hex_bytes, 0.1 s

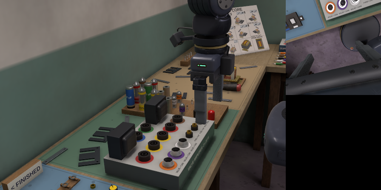R 125 281 620, 0 100 0, 46 0 89, 110. Base. Camera 1329, -2 37 93, 100 7 0

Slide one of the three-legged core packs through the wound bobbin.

85589F8127FC800867000800800800
